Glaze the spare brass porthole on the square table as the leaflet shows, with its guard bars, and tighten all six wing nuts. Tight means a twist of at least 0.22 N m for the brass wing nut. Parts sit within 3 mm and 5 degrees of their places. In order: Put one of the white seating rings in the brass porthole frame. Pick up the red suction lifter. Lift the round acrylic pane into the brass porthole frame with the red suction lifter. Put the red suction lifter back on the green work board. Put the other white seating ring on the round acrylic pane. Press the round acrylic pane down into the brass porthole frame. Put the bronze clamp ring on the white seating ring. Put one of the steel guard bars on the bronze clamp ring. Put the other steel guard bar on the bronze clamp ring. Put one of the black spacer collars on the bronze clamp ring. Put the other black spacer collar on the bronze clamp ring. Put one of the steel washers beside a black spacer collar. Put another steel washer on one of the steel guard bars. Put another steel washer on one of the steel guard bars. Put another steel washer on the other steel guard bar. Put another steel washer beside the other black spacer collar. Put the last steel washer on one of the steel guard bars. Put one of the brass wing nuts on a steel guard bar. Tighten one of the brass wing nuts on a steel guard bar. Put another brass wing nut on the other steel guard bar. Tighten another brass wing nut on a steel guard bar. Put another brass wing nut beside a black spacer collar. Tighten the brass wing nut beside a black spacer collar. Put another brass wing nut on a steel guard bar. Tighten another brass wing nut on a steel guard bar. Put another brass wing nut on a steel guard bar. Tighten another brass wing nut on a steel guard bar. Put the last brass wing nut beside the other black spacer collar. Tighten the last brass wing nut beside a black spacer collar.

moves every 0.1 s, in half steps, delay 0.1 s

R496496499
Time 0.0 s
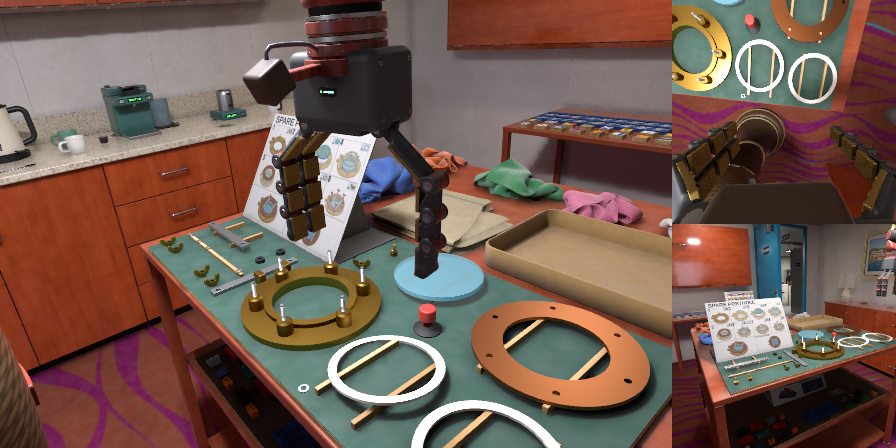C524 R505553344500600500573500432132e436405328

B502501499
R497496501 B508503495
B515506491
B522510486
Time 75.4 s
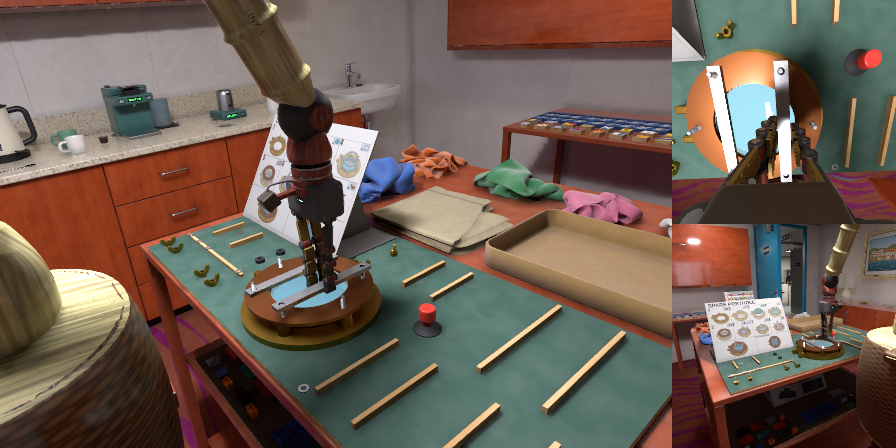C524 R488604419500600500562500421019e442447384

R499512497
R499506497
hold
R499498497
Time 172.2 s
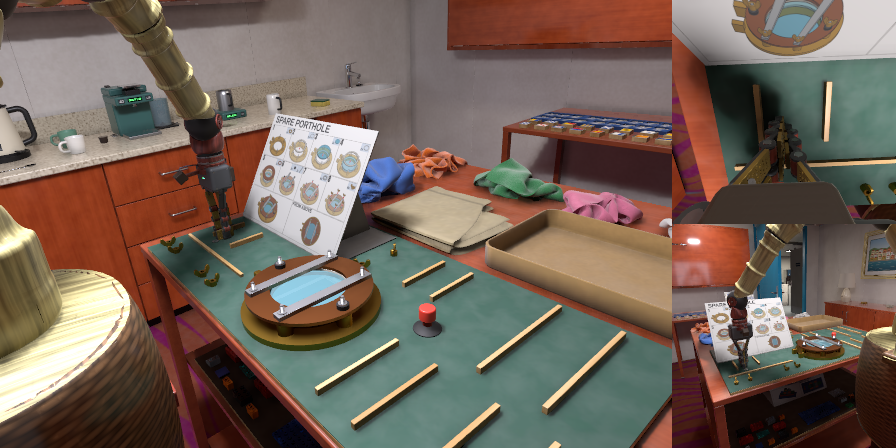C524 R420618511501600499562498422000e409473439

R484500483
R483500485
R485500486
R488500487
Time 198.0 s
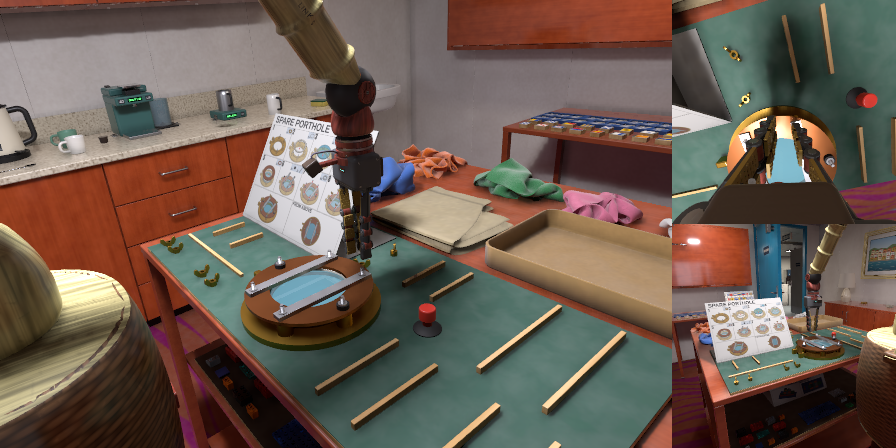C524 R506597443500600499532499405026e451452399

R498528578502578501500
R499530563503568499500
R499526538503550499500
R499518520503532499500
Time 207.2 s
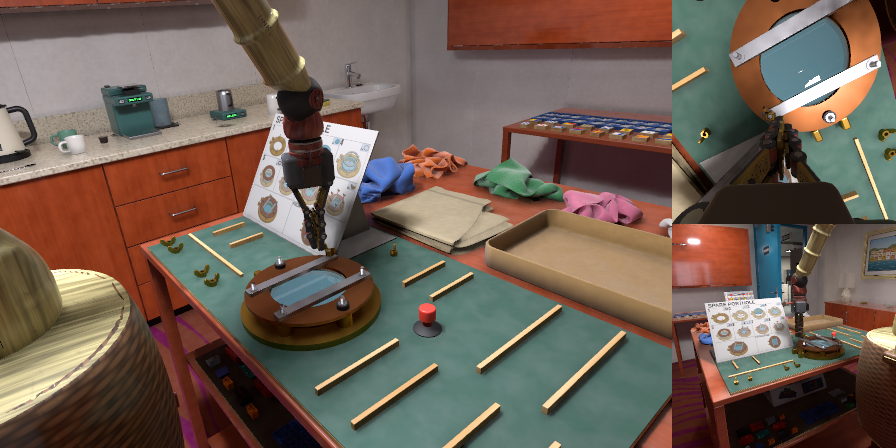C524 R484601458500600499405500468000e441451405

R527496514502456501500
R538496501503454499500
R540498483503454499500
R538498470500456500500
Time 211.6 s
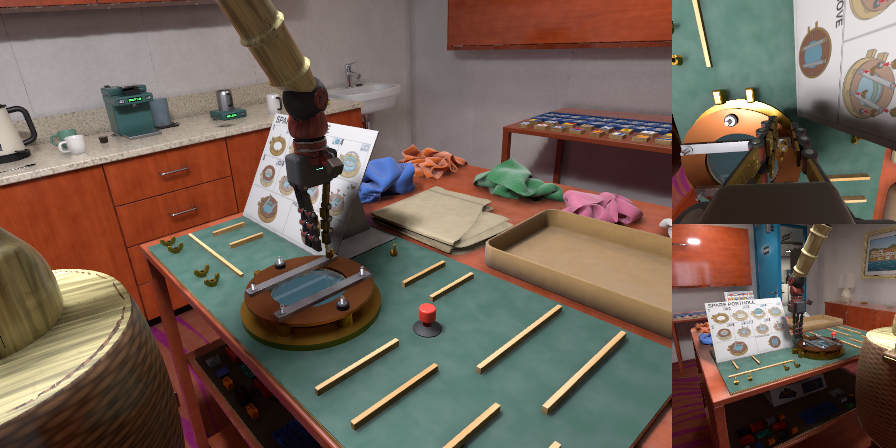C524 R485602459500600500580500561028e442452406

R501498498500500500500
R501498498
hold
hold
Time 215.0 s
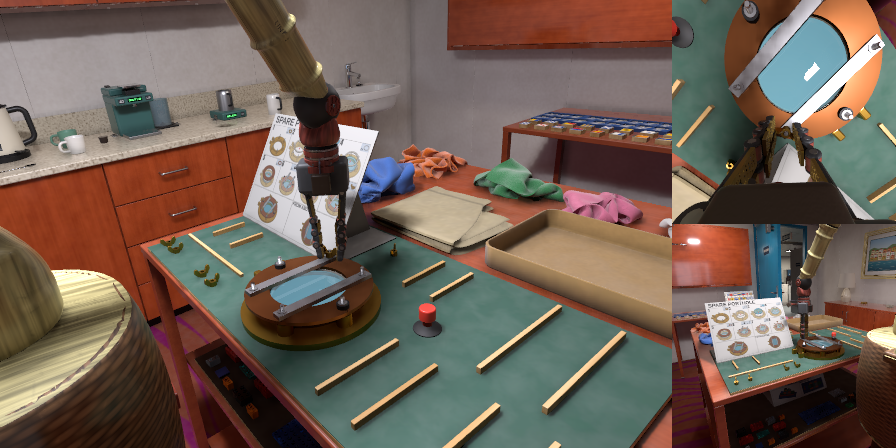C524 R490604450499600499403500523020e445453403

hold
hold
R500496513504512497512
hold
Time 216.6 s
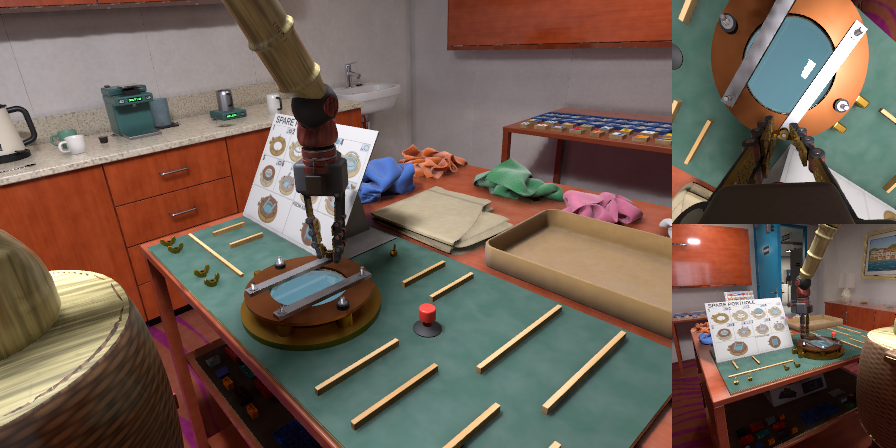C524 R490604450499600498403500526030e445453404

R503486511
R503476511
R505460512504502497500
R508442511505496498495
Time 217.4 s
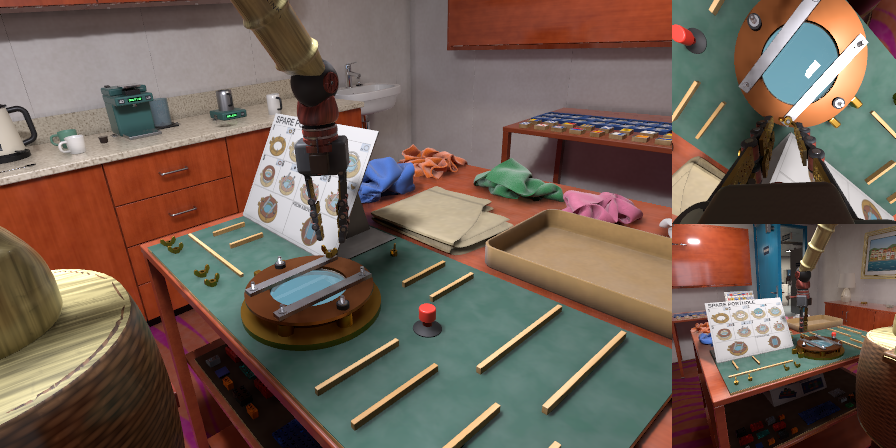C524 R493593452502600500400502502029e443448400

R558500523502400496500
R554506526502396496500
R551508528502396496500
R552510531505396496500
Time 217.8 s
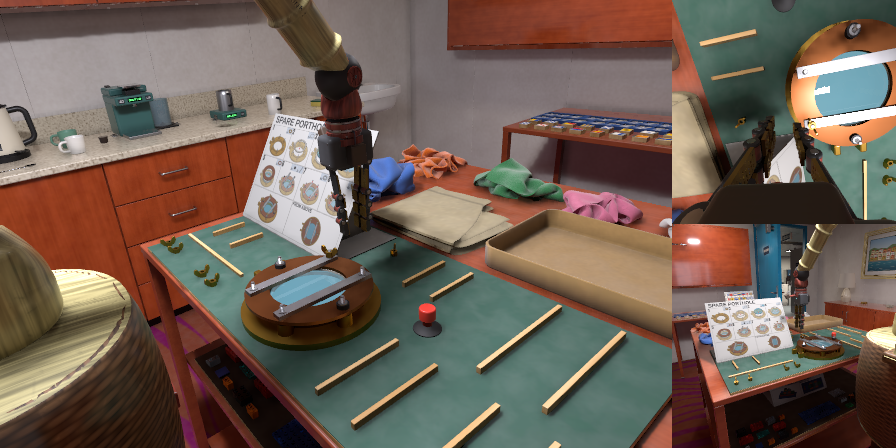C524 R506594458502600502425503434028e450453403

R551514533506394496500
R549518532505394498500
R546522533505396498500
R543526534505398498500
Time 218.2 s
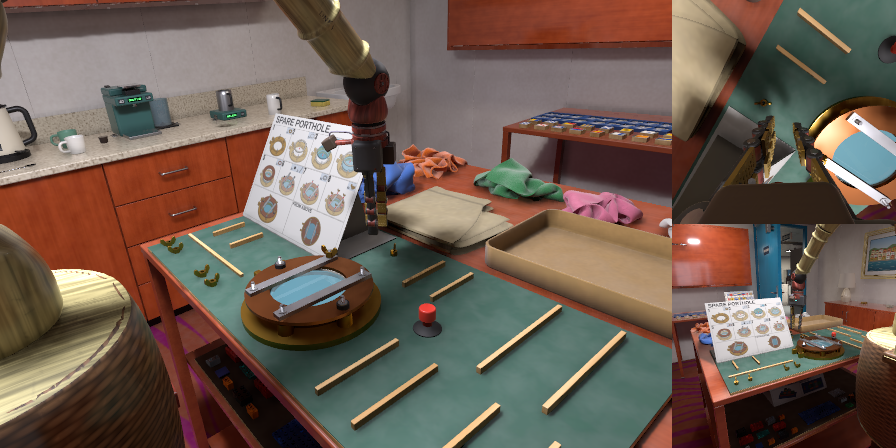C524 R515597464500600506485506401028e456459406

R536526527504406500500
R528522521504420500500
R518516514504442500500
R510512507503462499500
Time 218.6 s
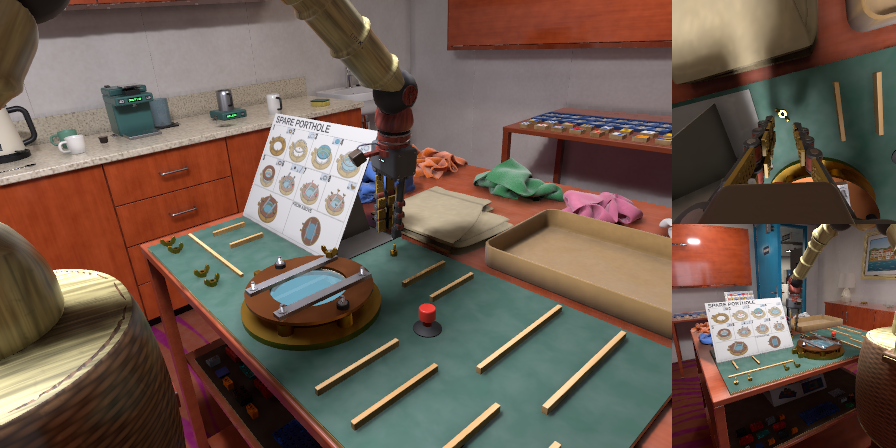C524 R524604472494600508556510418028e465471411

R505504503503480499500
hold
R499498497500500500500
hold
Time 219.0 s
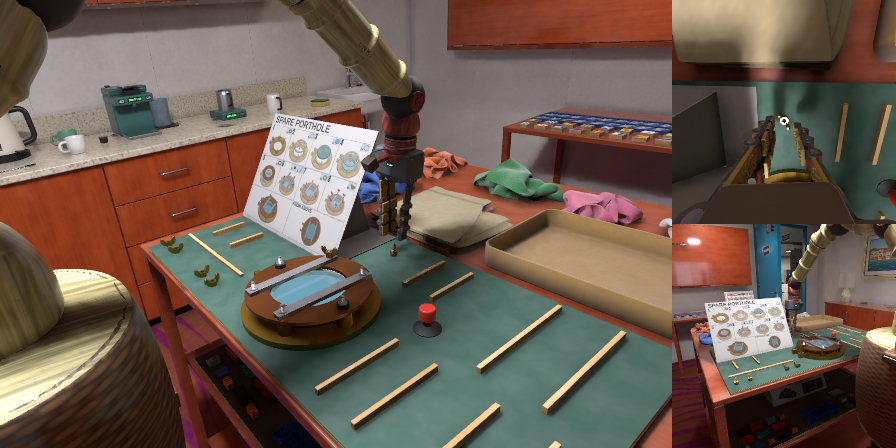C524 R525606473493599508566511426028e466473412

hold
R500508500501498498500
R498522499501496498500
R496536498500494500500
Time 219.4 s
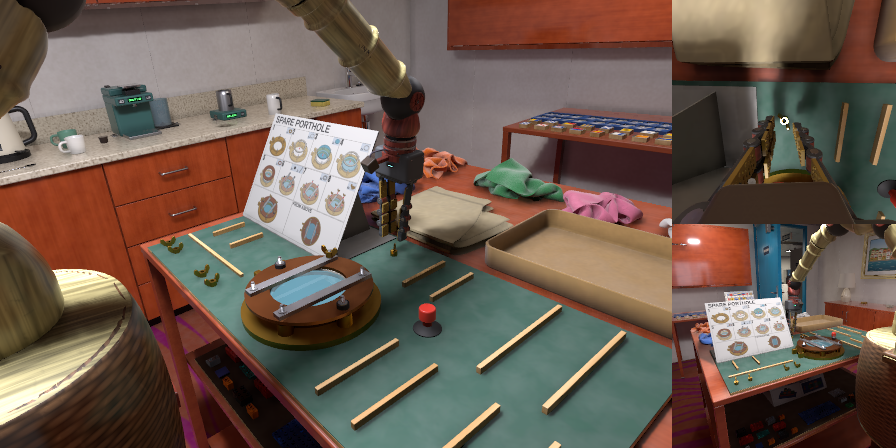C524 R525607473493599508567510426028e467474413

R497542501500494500472
R497534501
R498518499
R497506496
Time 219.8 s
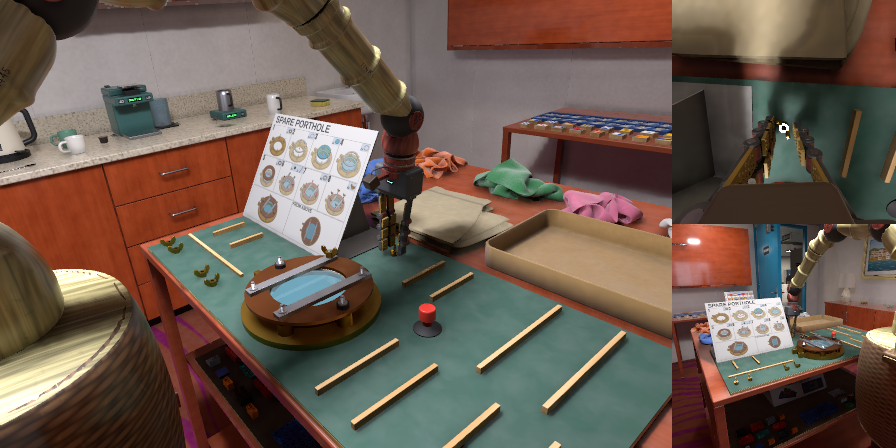C524 R525616474493599507569510428028e468479415

hold
hold
hold
hold
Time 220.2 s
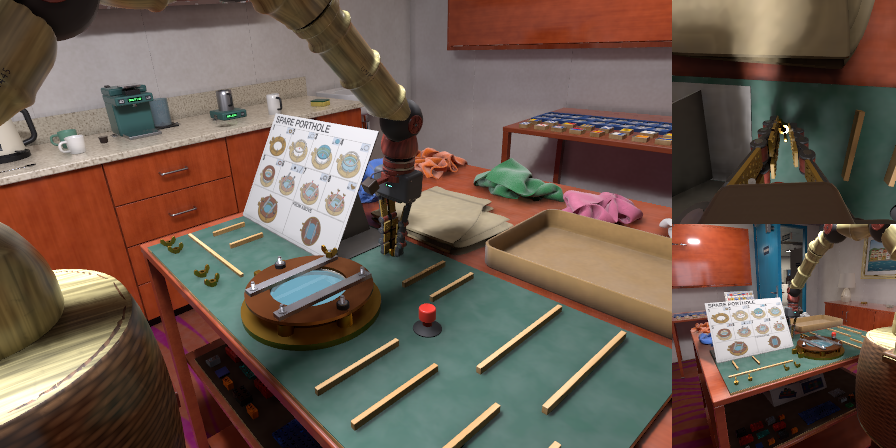C524 R524616473493599507569510428014e468479415

hold
R498486495500498500500
R498472490
R494450477500496500500
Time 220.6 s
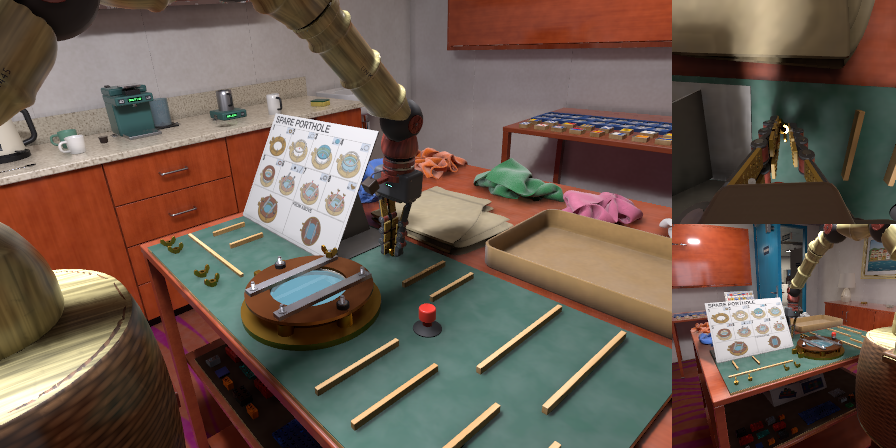C524 R524615473493599507570510429014e468477414

R488434458500492500500
R478424437498488499500
R469428419498486499500
R461442406498486499500
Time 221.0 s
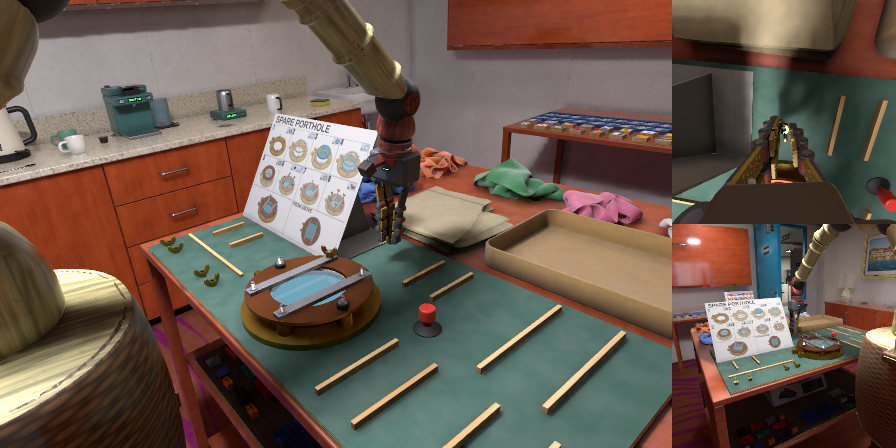C524 R521602463494600507574509434014e461462405

R453460399496486500500
R451478398496486500500
R454494405497488501500
R463506423497490501500
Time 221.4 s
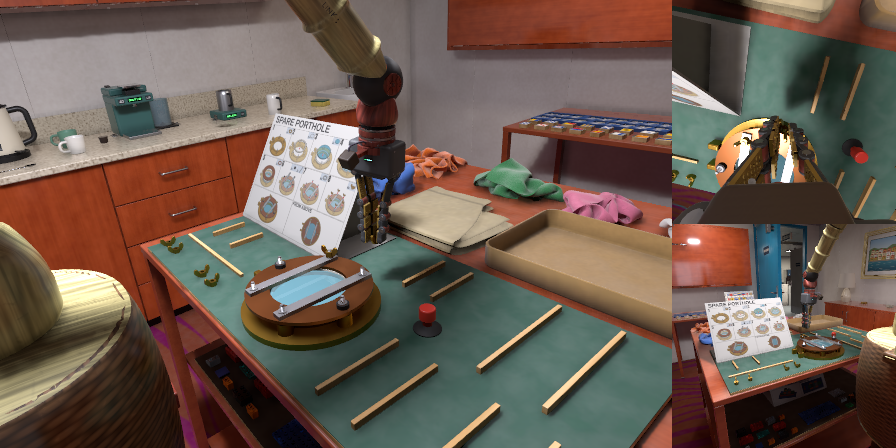C524 R511595442494600505581508442014e454451393

R475510444497492501500
R485512468
R494510486
hold
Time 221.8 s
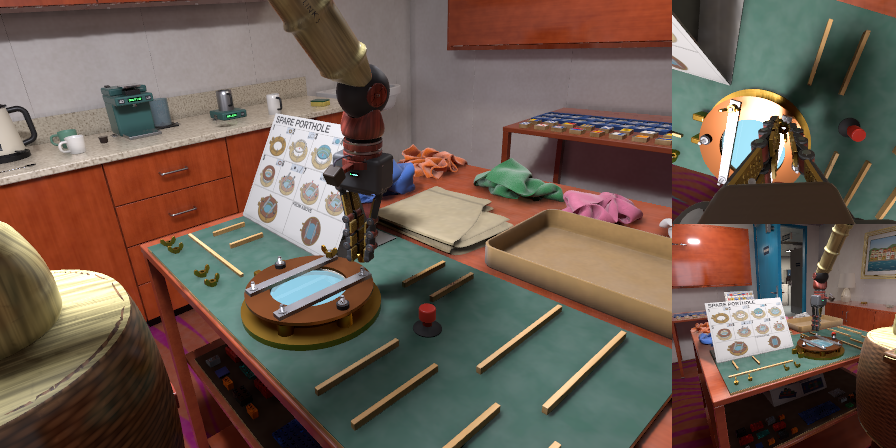C524 R506598432494600504583507445014e453450390

R498500499
R498498499501500498500
hold
hold
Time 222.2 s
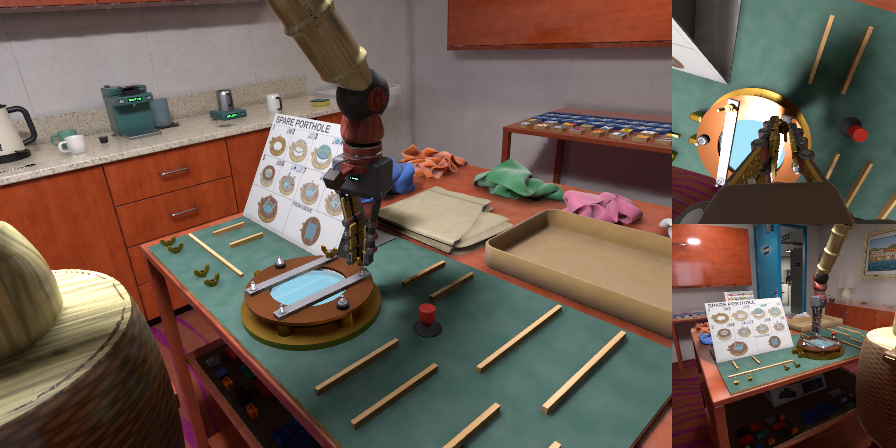C524 R506598432494600504583507445014e453450390

R499496497
hold
R499498497
R499502497
R499504497
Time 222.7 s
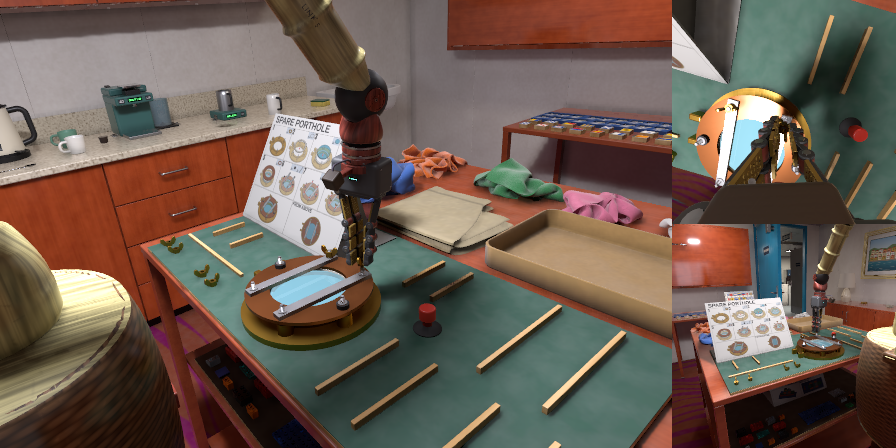C524 R506599432494600504583507445014e453450390

R500506500
R500508500
R499508497
R499508497
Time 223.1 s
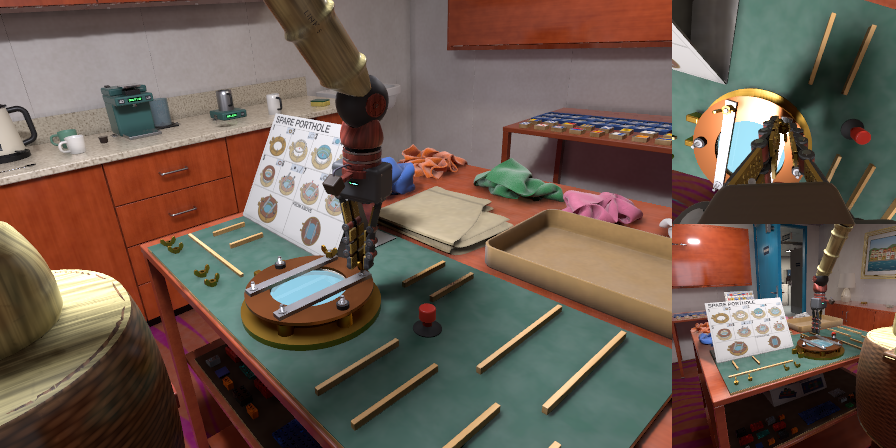C524 R506601432494600504583507445014e454451391

R499506497
R499502497
hold
hold
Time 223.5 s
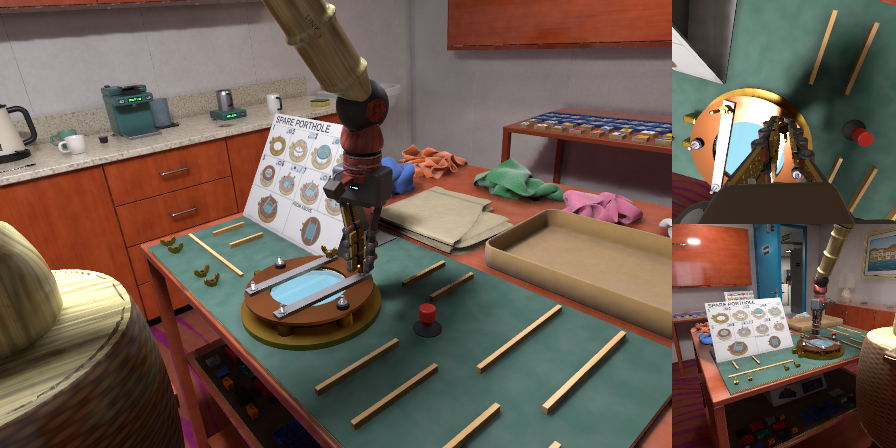C524 R506602432494600504583507445013e454452391

R499500497500546500500
R497500496500594500500
R497500496500612500500
R497500496500614500500
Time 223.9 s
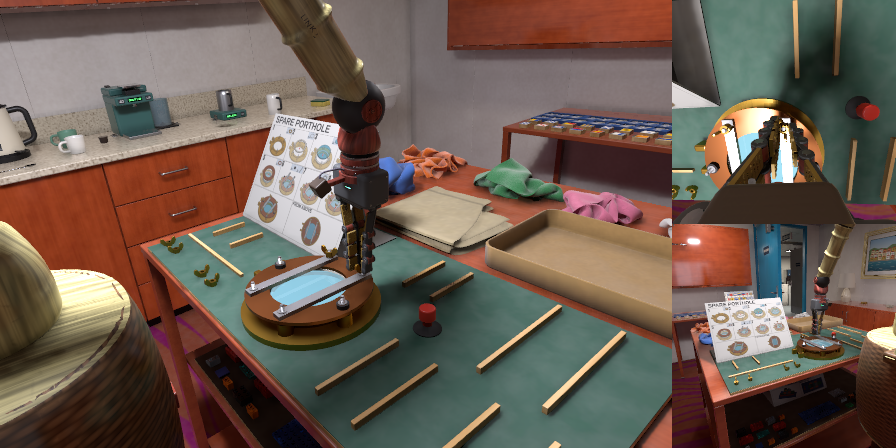C524 R506602432498600506543507410013e453451390

R497500496500614500500
R499500497500614500500
R499500497501612503500
R499500497502610501500
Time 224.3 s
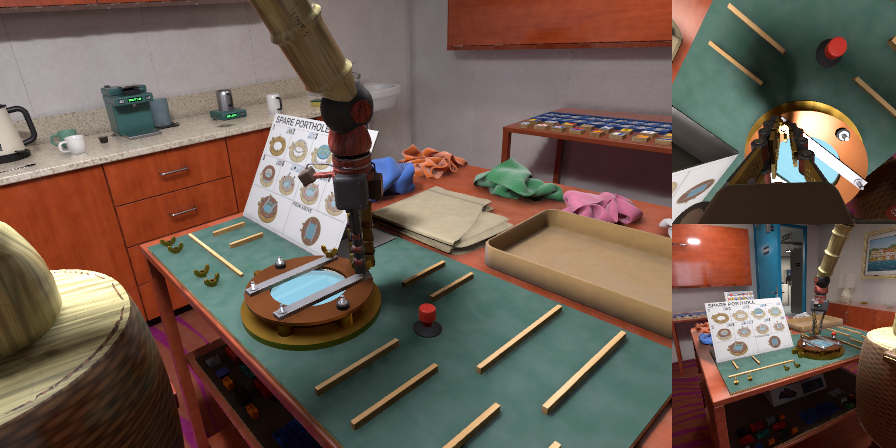C524 R505602432503600506461506408013e452450391

R499500497502608501500
R499500497502608501500
R499500497502608501500
R499500497500608500511
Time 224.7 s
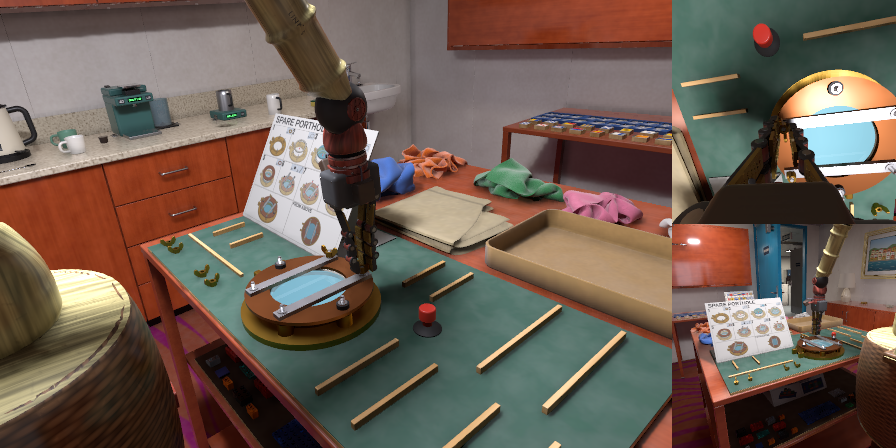C524 R505602433506600502407506464013e451449392

R499500497500610500500
R499500497501612498500
R499500497501580498500
R499498497500534500500
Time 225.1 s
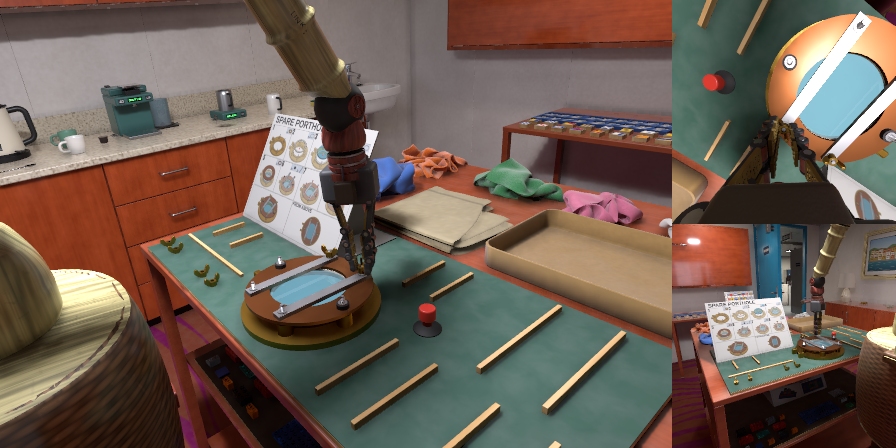C524 R505603433506600497407507536021e450451394

hold
hold
hold
hold
R494494486505500507500
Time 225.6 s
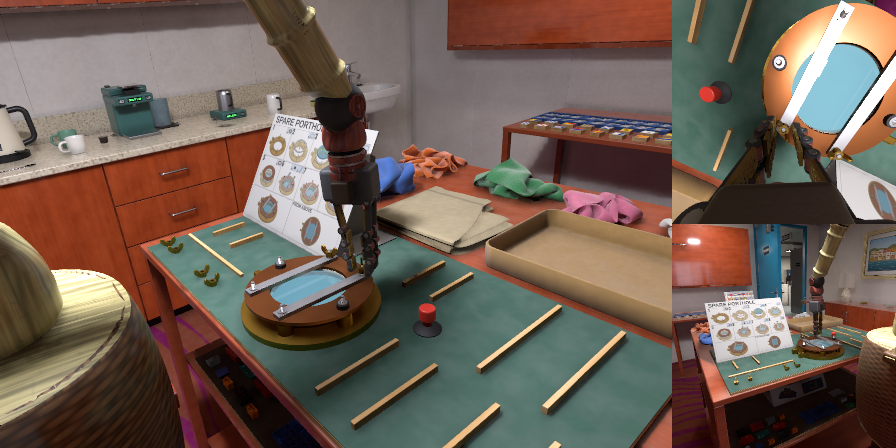C524 R505603433506600497408507539025e450451394

R487490473507500513500
R487488464
R486492466503500504475
R489496474
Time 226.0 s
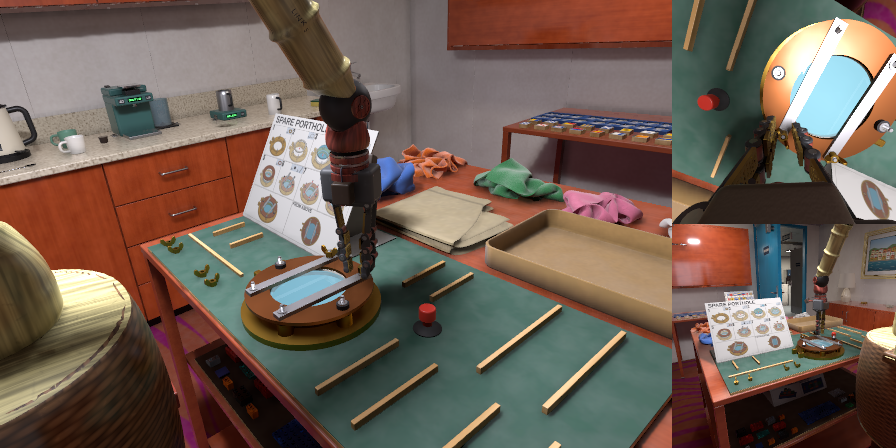C524 R503601427500600500408500539025e450448390

R493496483
hold
hold
hold
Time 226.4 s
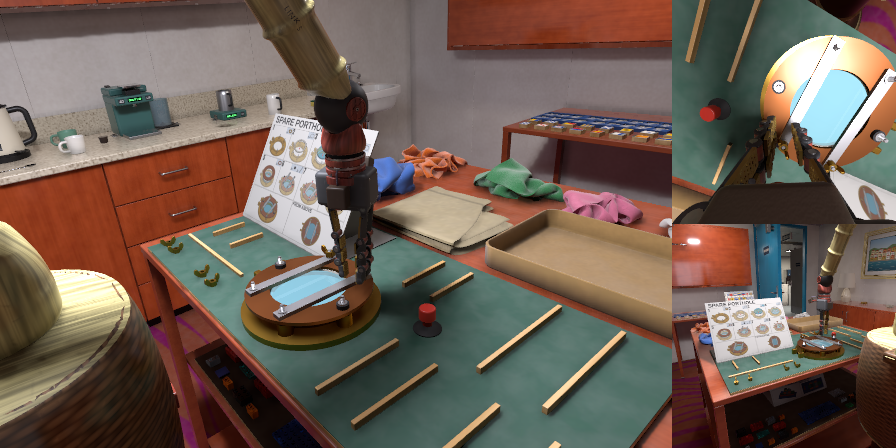C524 R502601425500600500408500539019e450448388

hold
hold
hold
hold
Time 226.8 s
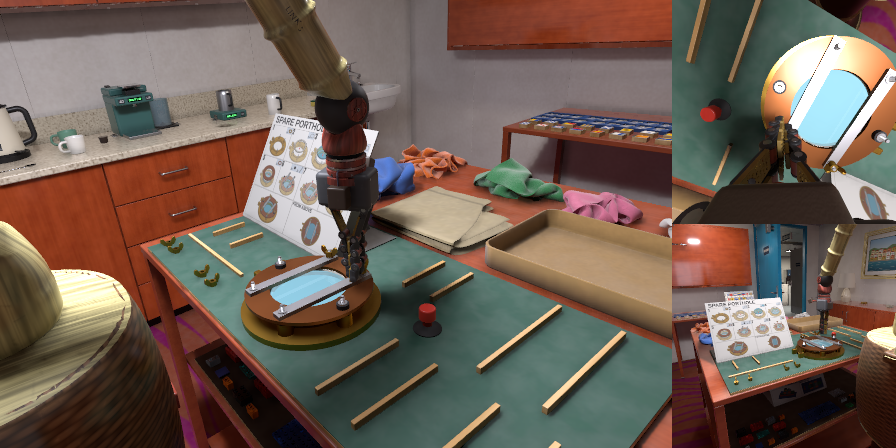C524 R502601425500600500408500540000e450448388

hold
R497496501500496500500
R490496511500482500500
R481496524500466500500
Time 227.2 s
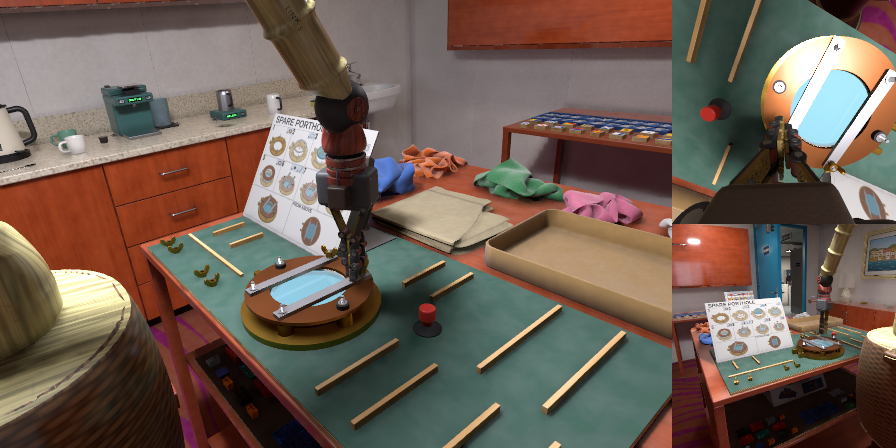C524 R502601425500600500408500539000e450448389

R484496537500456500500
R491498545500454500500
R500498549502454501500
R508498547502456501500
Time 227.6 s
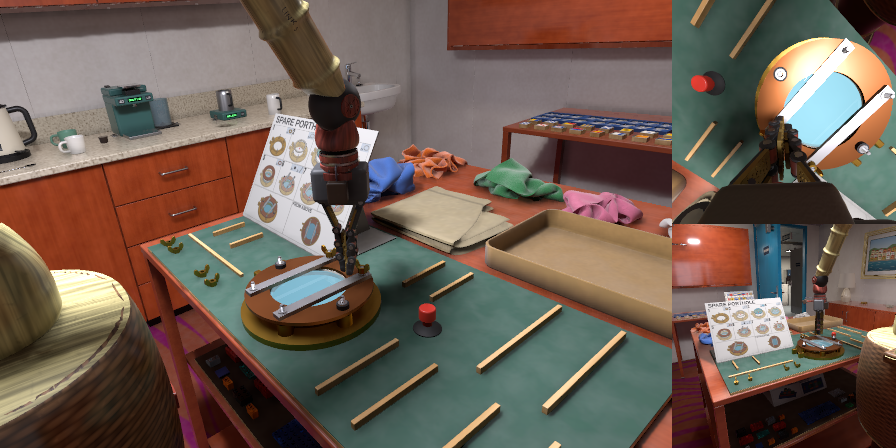C524 R499601433500600499400500506000e449449394

R517498533502456501500
R524496523503456499500
R529496508503456499500
R536496496503456499500
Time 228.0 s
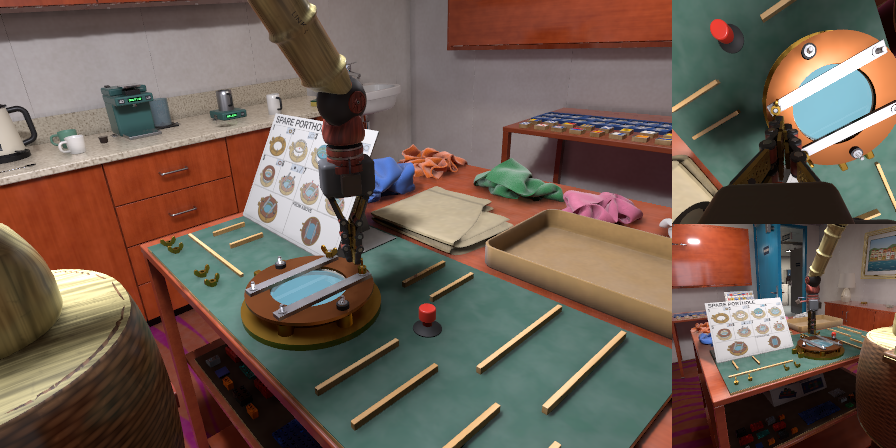C524 R502601440500600500404499473000e452452397

R537498476500456500500
R534498464500456500500
R530496455501456498500
R520496452501456498500
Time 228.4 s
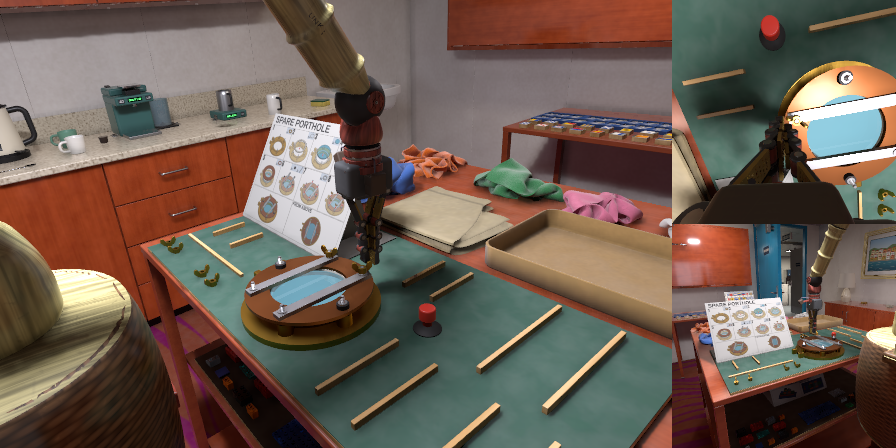C524 R510601436499600500418499443000e455452394

R508496454498454499500
R498498461498454499500
R484498469500456500500
R472498481500456500500
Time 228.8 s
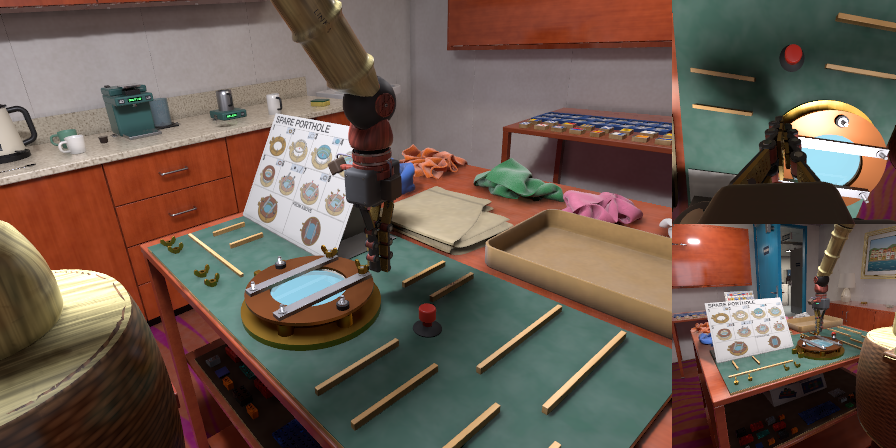C524 R512601427500600500442500419000e455451389

R460498491498456499500
R453498500498456499500
R449496512499456502500
R453496521499456502500
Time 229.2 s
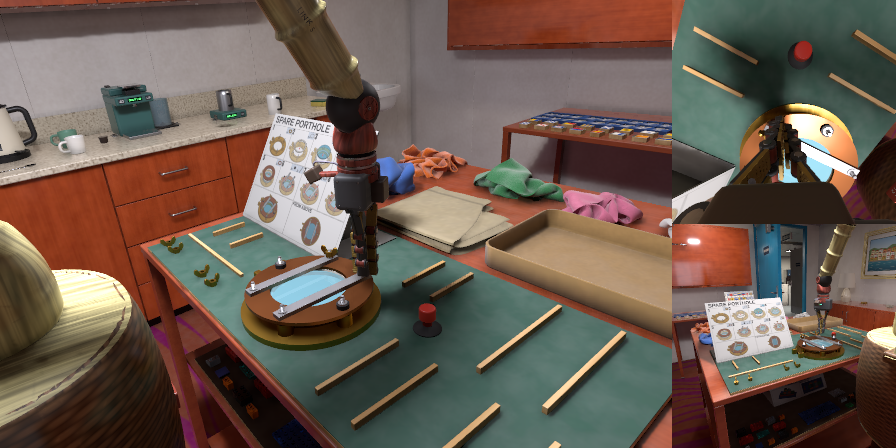C524 R503602426500600500471500404000e450448390

R467496526500456500500
R479500528502456501500
R496498529502456501500
R511498531500456500500
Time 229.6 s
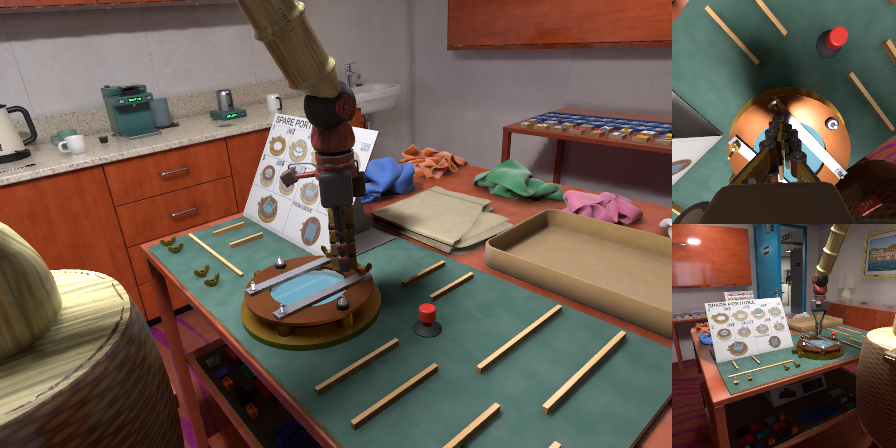C524 R497602432500600500504500400000e448448393

R528496528500456500500
R541496525502456501500
R547496517502456501500
R548498507500456500500
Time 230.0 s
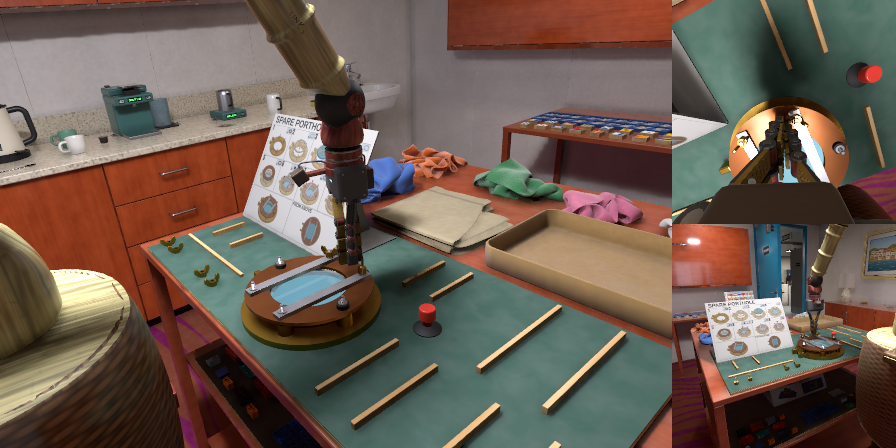C524 R502602438500600500533500406000e451451395

R544496498501456498500
R534498486501456498500
R522496475500456500500
R508496466500456500500
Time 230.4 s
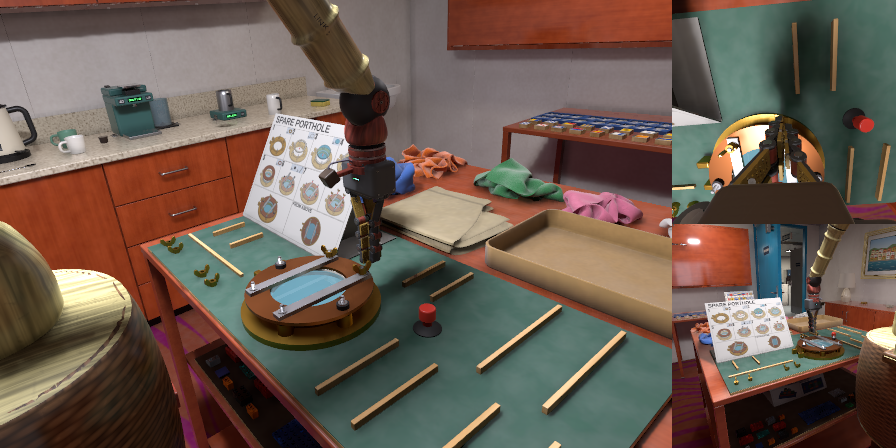C524 R512602437500600500565500424000e456454395

R497496458501456498500
R484498452500456500500
R474498451498456499500
R469498459498456499500
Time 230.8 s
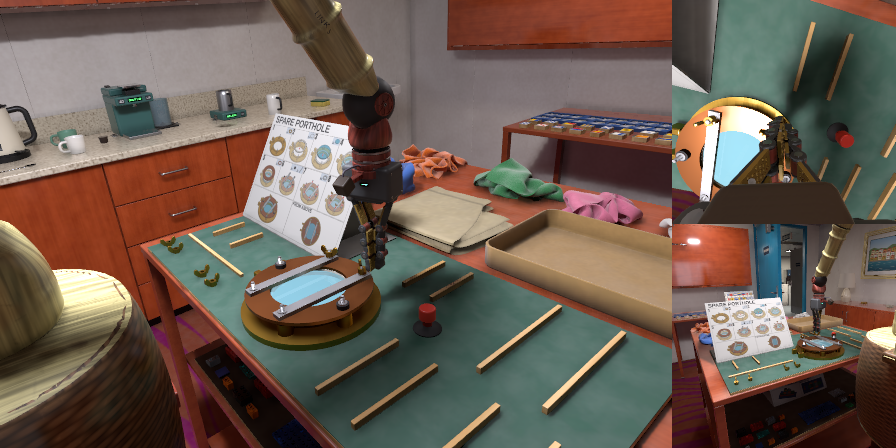C524 R511602429500600500587500450000e455451390

R468496475500456500500
R465498484499456502500
R466500501499456502500
R467500517499456502500
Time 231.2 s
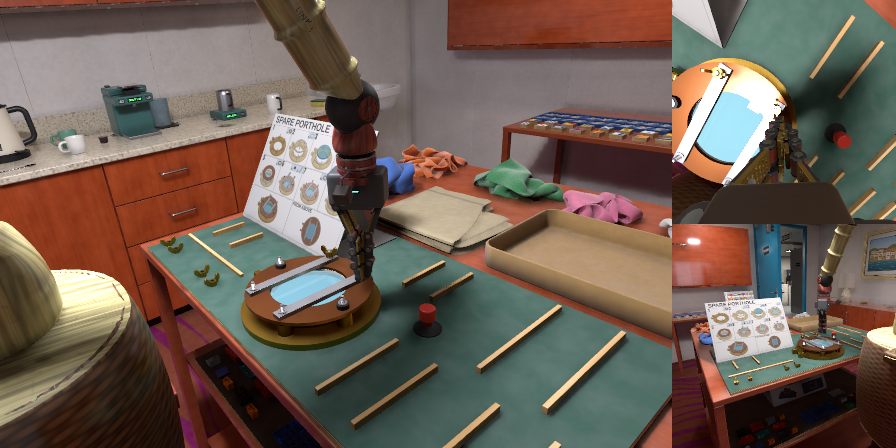C524 R504602424500600500598500481000e451448389

R476496535500456500500
R484496544500456500500
R491498547500456500500
R499498546500456500536
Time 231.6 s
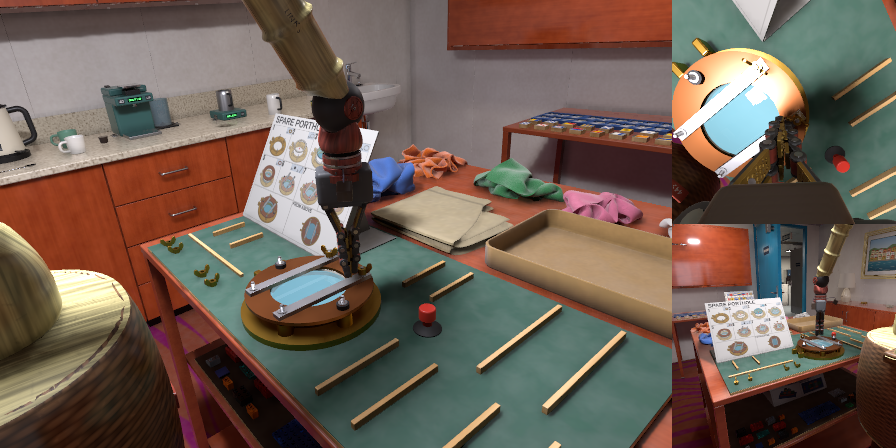C524 R500602432500600499599500514000e450449394

R509496540500456500500
R514496530502460501500
R512496515503474499500
hold
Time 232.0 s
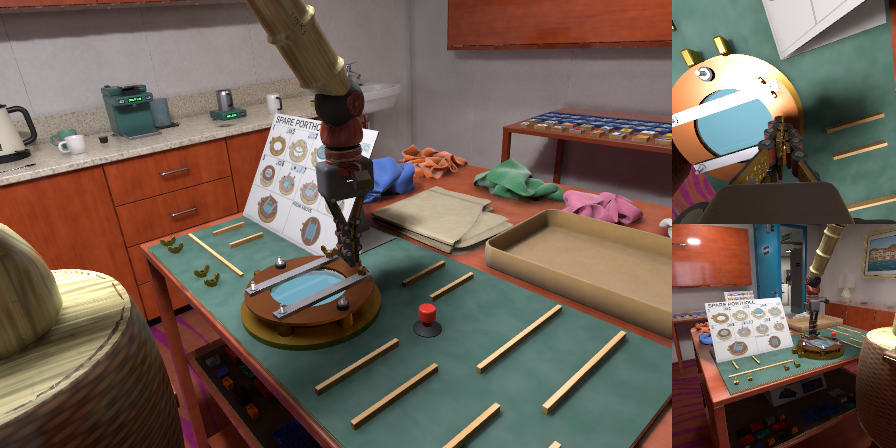C524 R502602440500600499590500544007e451451397

R499496497
hold
hold
hold
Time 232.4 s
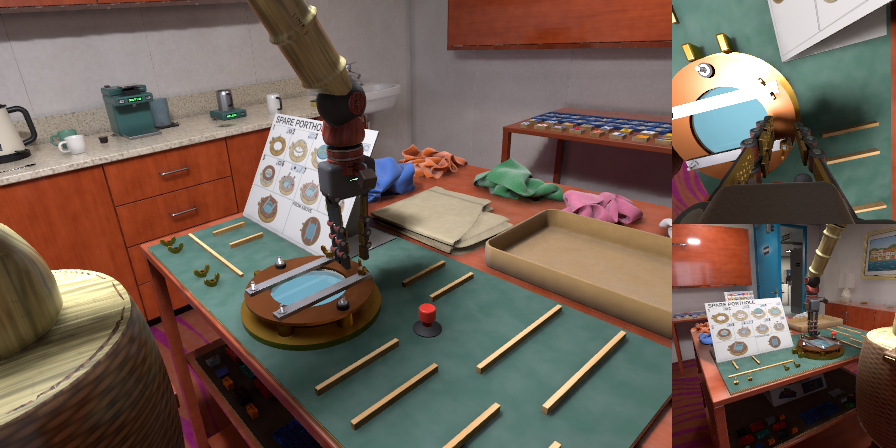C524 R502602440500600500589500545036e451451397

R506500483500512500500
R511502470500524500500
R515504463500528500500
R515504467500528500464
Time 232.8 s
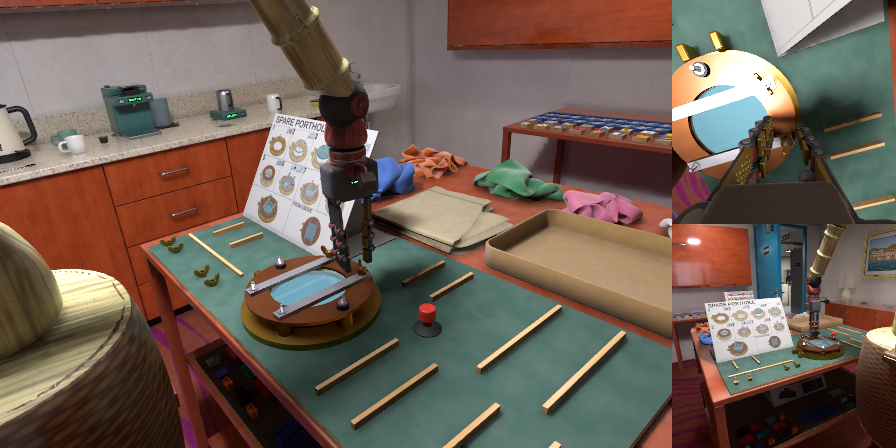C524 R504603437500600499594500535036e452451395

R510504476500522500500
R503502486500518500500
R499500493500532500500
R499498497500552500500
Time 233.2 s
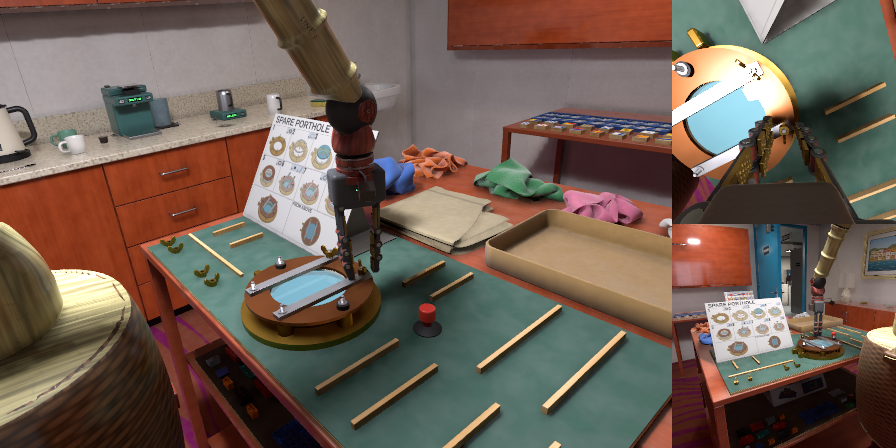C524 R505604433500600500598500521034e453452394

R499496497500580500500
R499496497500602500500
R497496496500614500500
R499496497500618500500
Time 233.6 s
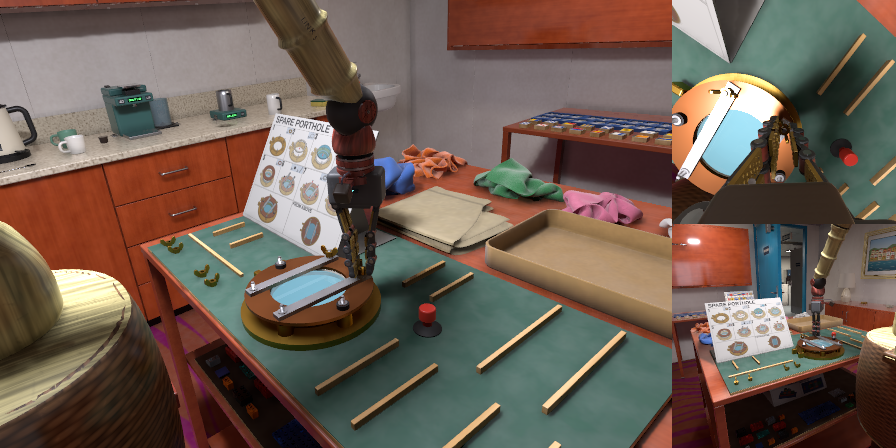C524 R506604433500600499589500455014e453452394

R499496497500618500500
R499496497500616500500
R499496497502616501500
R499496497503618499500
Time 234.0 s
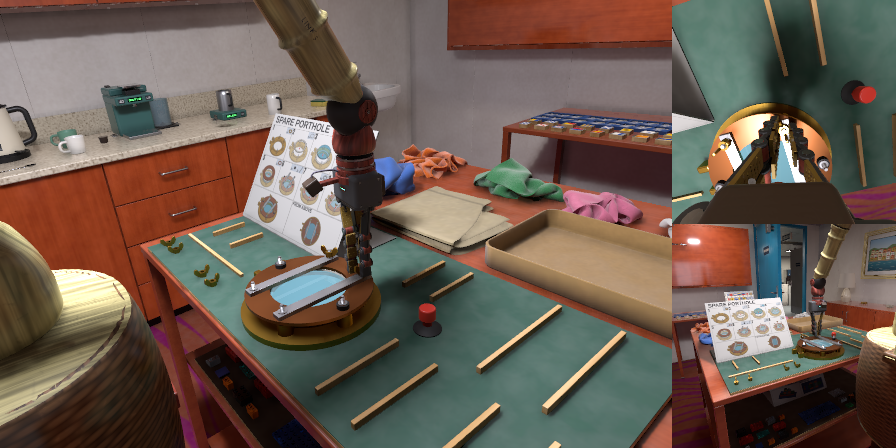C524 R506604433500600499523499403013e454452394

R499496497501618498500
R499496497501618498500
R499496497503618499500
R499496497503618499500
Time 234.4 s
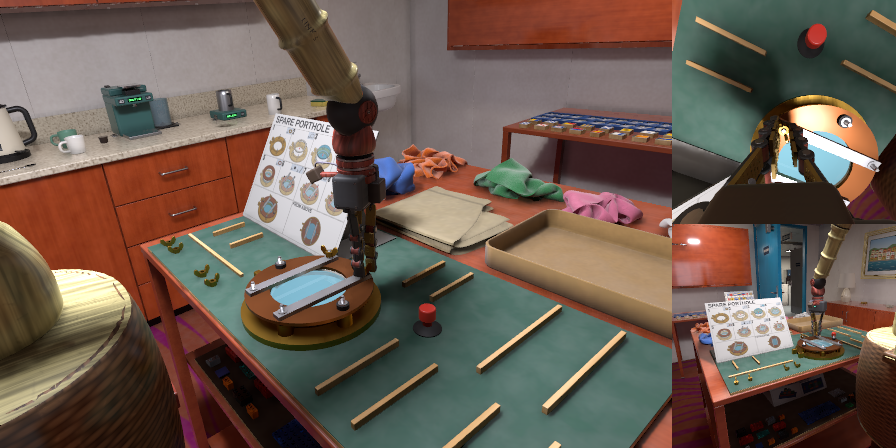C524 R505604433499600499440499420013e454452394

R499494497501618498500
R499494497500610500500
R499494497500570500500
hold
